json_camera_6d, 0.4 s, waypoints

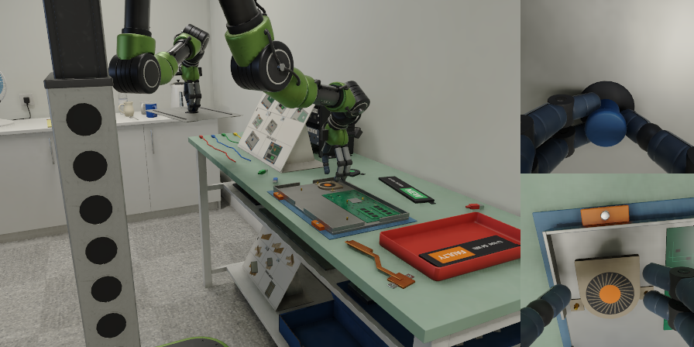R 217 -3 1252, 1 96 30, 39 27 -88, 54, tips 0 -36 145, 12 35 147, -12 35 147. L -240 -235 1480, 1 96 29, -47 -26 85, 12, tips 0 16 144, 12 -14 146, -12 -12 145. Base. Camera 423, -1 -96 -30
{"right": {"position": [0.217, -0.003, 1.252], "rotation": [0.920, -0.123, 0.371, 0.391, 0.269, -0.880], "gripper": 0.054, "thumb": [0.000, -0.036, 0.145], "index": [0.012, 0.035, 0.147], "middle": [-0.012, 0.035, 0.147]}, "left": {"position": [-0.240, -0.235, 1.480], "rotation": [-0.885, 0.145, -0.443, -0.466, -0.256, 0.847], "gripper": 0.012, "thumb": [0.000, 0.016, 0.144], "index": [0.012, -0.014, 0.146], "middle": [-0.012, -0.012, 0.145]}, "base": [0.000, 0.000, 0.000]}

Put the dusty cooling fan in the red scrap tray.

{"right": {"position": [0.218, 0.018, 1.257], "rotation": [0.921, -0.125, 0.370, 0.391, 0.272, -0.880], "gripper": 0.054, "thumb": [0.000, -0.037, 0.145], "index": [0.012, 0.035, 0.147], "middle": [-0.012, 0.035, 0.147]}, "left": {"position": [-0.240, -0.236, 1.479], "rotation": [-0.885, 0.145, -0.443, -0.466, -0.256, 0.847], "gripper": 0.000, "thumb": [0.000, 0.002, 0.139], "index": [0.012, 0.000, 0.140], "middle": [-0.012, 0.000, 0.140]}, "base": [0.000, 0.000, 0.000]}
